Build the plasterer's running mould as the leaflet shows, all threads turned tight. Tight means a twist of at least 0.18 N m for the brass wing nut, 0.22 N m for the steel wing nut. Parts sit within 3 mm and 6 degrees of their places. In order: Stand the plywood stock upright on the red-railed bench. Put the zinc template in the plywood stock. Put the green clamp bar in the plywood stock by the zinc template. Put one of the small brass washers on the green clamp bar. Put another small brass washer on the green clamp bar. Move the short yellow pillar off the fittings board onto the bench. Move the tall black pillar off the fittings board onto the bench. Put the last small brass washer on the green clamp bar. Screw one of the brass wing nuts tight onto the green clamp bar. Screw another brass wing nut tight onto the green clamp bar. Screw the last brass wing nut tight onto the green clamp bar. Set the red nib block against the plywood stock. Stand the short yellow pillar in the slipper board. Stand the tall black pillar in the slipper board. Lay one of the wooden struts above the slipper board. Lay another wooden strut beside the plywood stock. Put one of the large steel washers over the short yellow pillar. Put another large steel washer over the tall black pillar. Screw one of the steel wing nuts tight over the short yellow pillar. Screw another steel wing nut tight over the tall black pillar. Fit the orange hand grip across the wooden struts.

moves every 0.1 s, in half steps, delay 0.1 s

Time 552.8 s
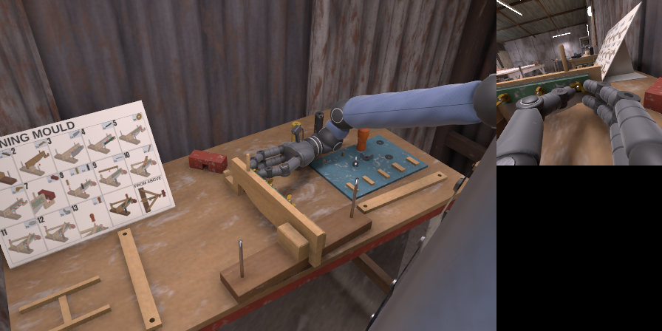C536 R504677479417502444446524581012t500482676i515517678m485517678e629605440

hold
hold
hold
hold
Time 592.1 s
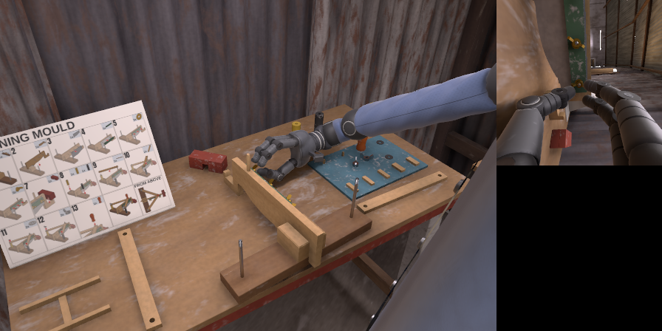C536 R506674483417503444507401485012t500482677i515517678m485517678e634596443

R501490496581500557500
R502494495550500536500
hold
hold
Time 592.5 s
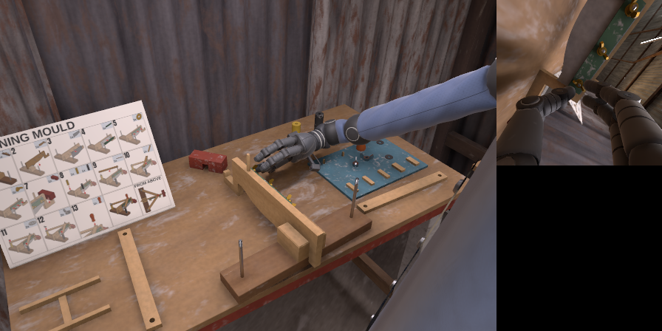C536 R506674483417502444527414457012t500482677i515517678m485517678e634595444

hold
R497498497491500493500
R496498495480500486500
R489498493475502483500
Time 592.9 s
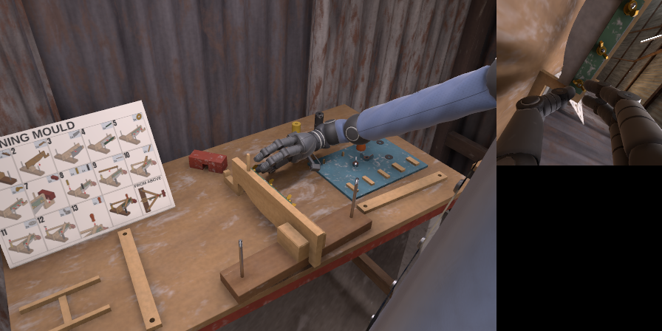C536 R505674482417503444522410463012t500482677i515517678m485517678e634595444

R485498488478502484500
R485498488486500490500
R488498489494500494500
R491498493478500484500
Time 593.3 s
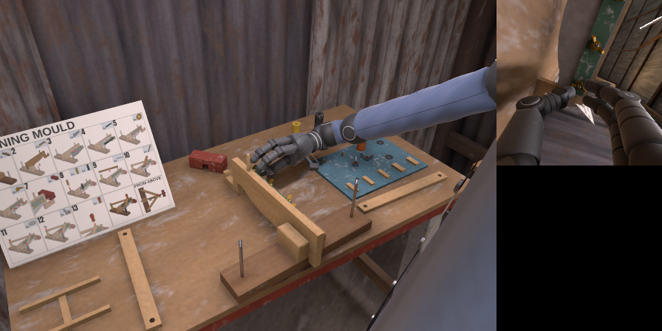C536 R503674481417503444515405474012t500482677i515517678m485517678e634596444

R497500497455502469500
R499502498445502462500
R499500498447502463500
R499498498469500477500
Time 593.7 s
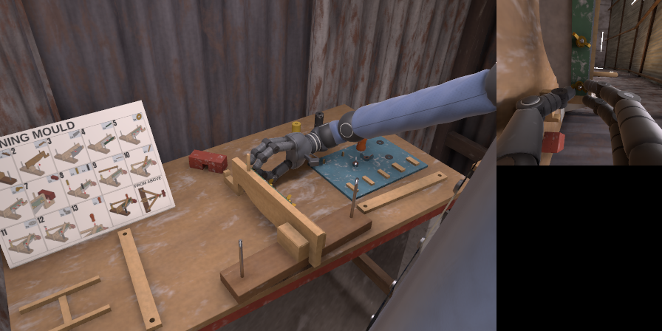C536 R502675481417502445491401510013t500481677i515517678m485517678e634598443

R499498498489500491500t500501500
hold
R499496498
R499496498497500497500
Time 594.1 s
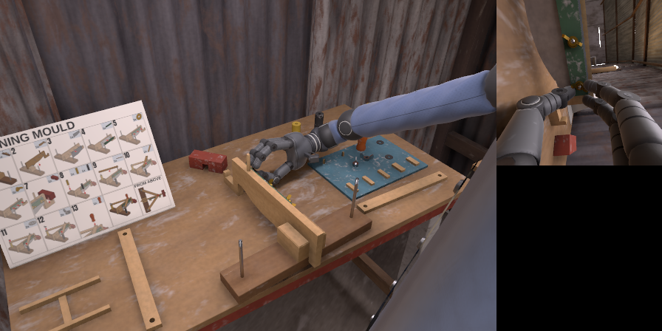C536 R502675481417503444487402516013t500481677i515517678m485517678e634598443

R499498496469500479500i500499499
R499500496445502462500
R499500496455502469500e490508501
Rt500502499i500499500
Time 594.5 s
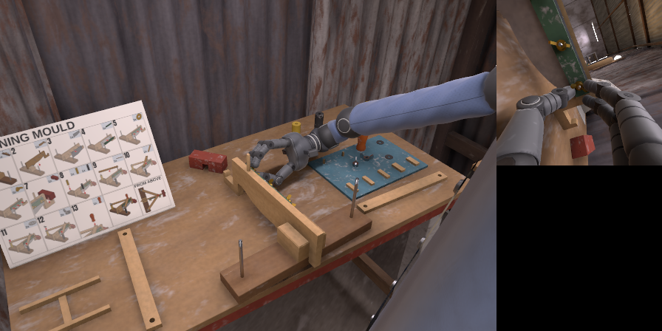C536 R502676480417503445470414541013t500481677i515517678m485517678e634599442

R499496498
hold
R499496498494500496500
R501498497467500478500
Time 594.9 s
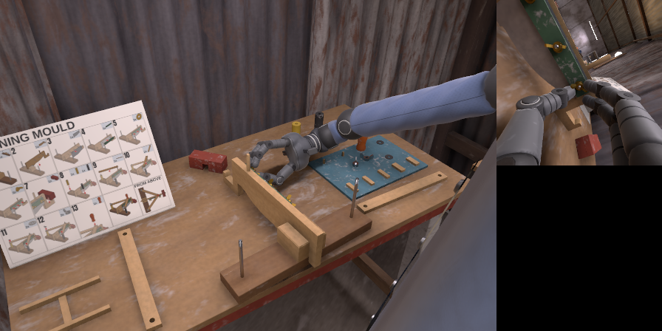C536 R502676480417503444467418546013t500481677i515516678m485517678e634599443

R501500497445502462500
R501500496458502470500
R501498497483500489500t500503499
hold
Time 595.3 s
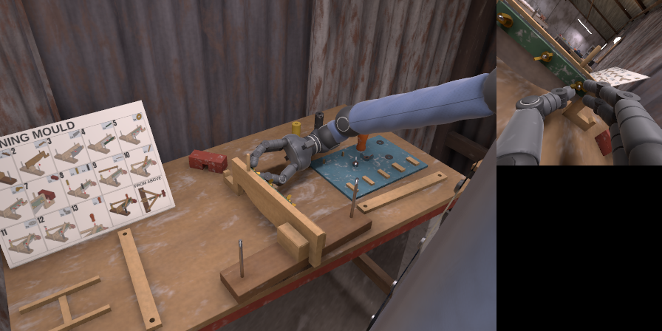C536 R503676480417502444455437564013t500481677i515516678m485517678e633601442

R499496498
R499496498497500497500
R501498497478502484500t500504499
R501498496464502474500
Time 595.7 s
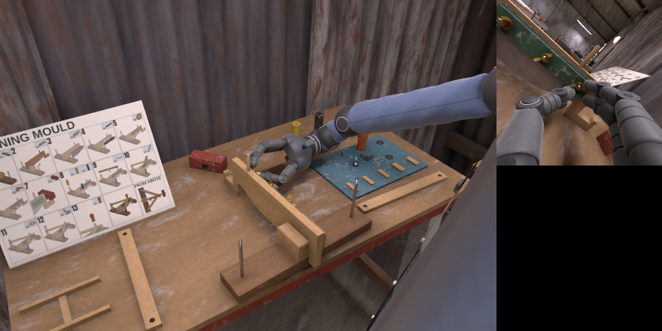C536 R503677480417502445452447570013t500481677i515516678m485517678e633601442

R501498496472500480500
R499496498489500491500
hold
R499496498497500499500t500504498
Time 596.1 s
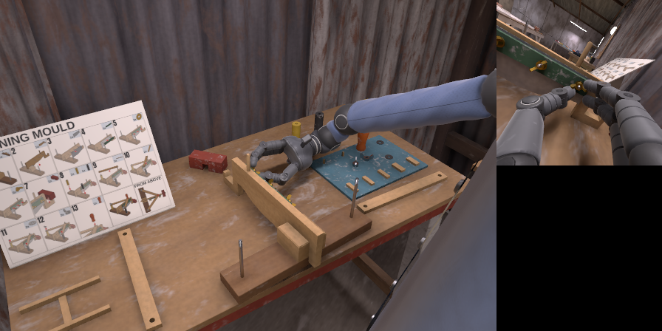C536 R503677480417503444449456574013t500481677i515517678m485517678e633602441

hold
hold
R501498497478502484500
R501498497460502471500t500505499
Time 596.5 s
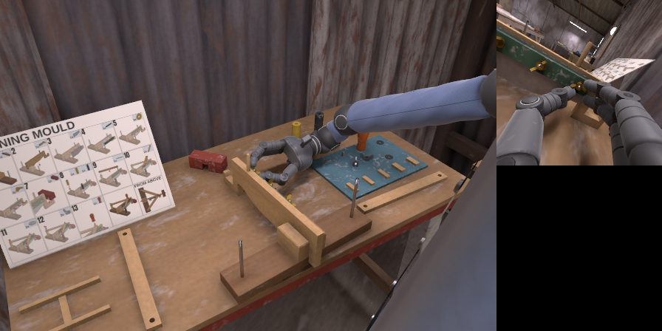C536 R503677480417502445447467578013t500481677i515517678m485517678e632602441

R501498497469500479500
hold
R499496496497500497500t500505498
hold
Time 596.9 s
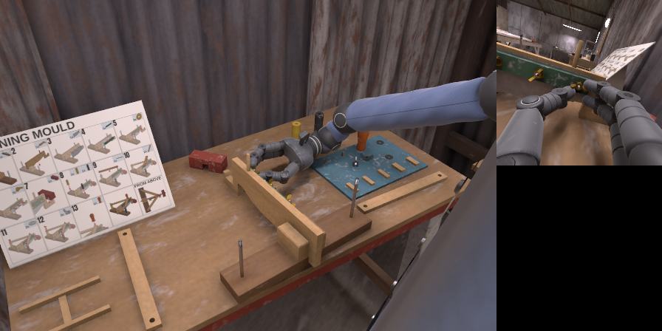C536 R503677480417502444445477580013t500481677i515517678m485517678e632603441

R499496498t500505498
R499496498501500502500t500503498i500501499m500502500
R497496499522500516500
R501494502541498528500t500503498i500502500
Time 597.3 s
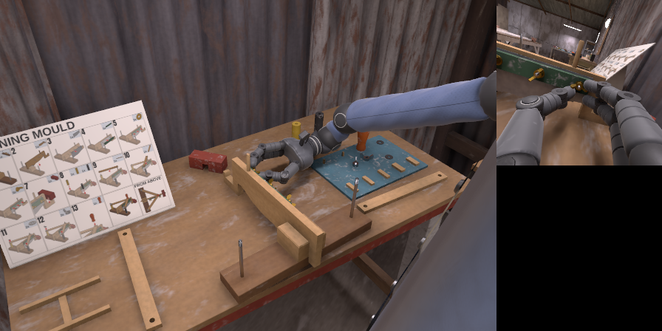C536 R503677480417502444448463577013t500483676i515517677m485518678e632603441

R514494510532498521500t500502499
R530496519515500507500t500496500i500505501m500504500
R541494526516500503500t500485500i500513500m500512500
R540490531529500505500t500477501i500520500m500520500
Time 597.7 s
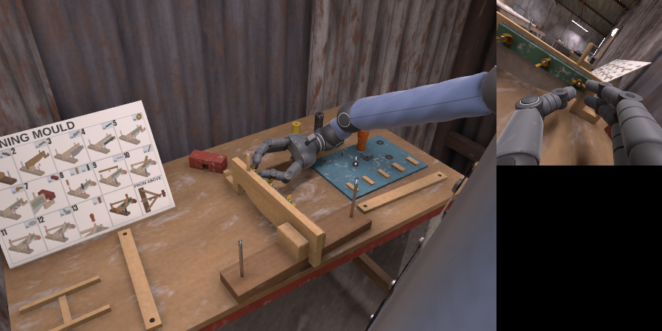C536 R510676485417506444450447568029t500474675i515526678m485526678e633599443

R517476538549496508500t500473501i500525500m500525500
R491468541565492509500t500472501i500527500m500527500
R471462538573488509500t500473501i500527500m500528500
R463466528575484508500t500474500i500527500m500528500
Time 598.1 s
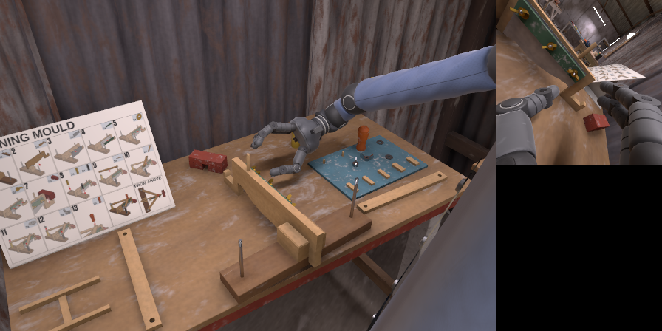C536 R507671494420526446452418532096t500440677i515559679m485559679e633582449

R460468520575480508500t500482499i500519499e466420531
R462470517572478507500t500489499i500511499e463424528
R463472515570474506500e455416528
R461472516567470504500e448414522
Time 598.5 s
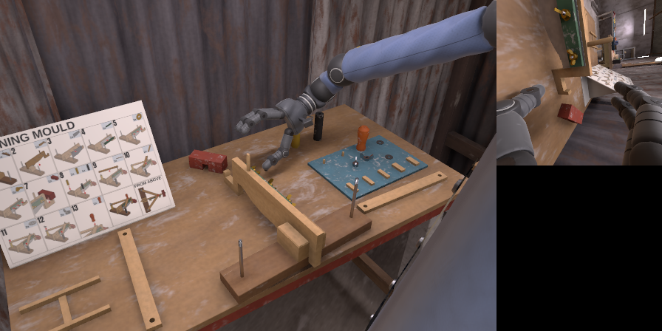C536 R499666498427549452457413477125t500425676i515573678m485573679e627564455

R460474514566466502500e440418523
R460476512566462502500e434416518
R460474512564456501500
R459478510563454499500e423430510
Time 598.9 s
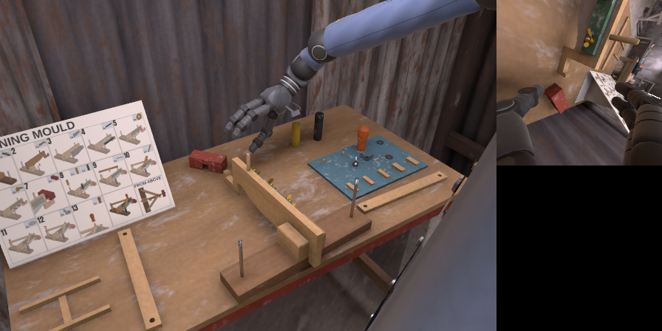C536 R491662502439569460474435428126t500425676i515573678m485573679e614545459

R458478512561452498500e427450508
R460480512558448495500e419460505
R455482511554444492500e411470505
R453486510552442491500e408478502
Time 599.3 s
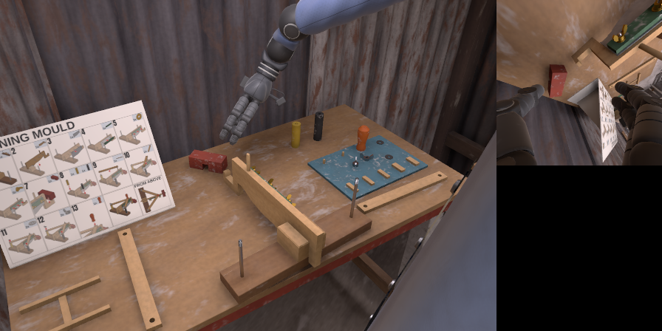C536 R484660505453583470502467405126t500425676i515573678m485573679e600534460

R451488511549440489500e399484497
R453492510546440486500e389486492
R450502509543436483500e380494489
R451508511540436482500e380510484
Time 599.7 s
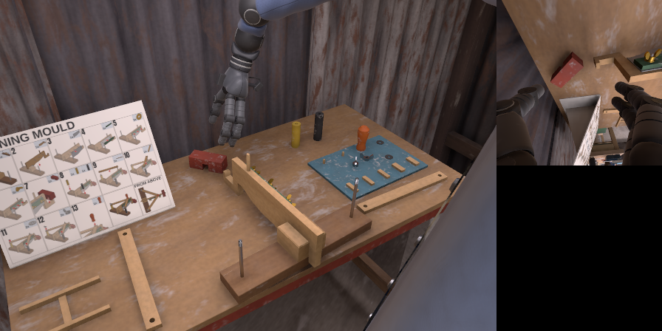C536 R474659509471594483544498410126t500425676i515573678m485573679e579529459

R454524507535434479500e377526481
R460536507533434478500e374532474
R467546503528436476500e380546472
R476556498523440475500e393562471
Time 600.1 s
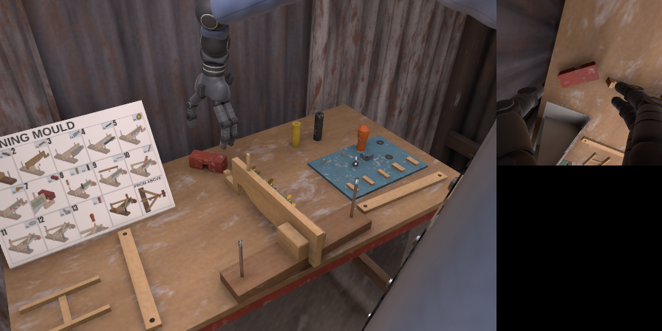C536 R466667512494600499586505449126t500425676i515573678m485573679e556534454

R485552494516454480500e419568475
R494548494510472486500
R500530494504486494500
R500510494
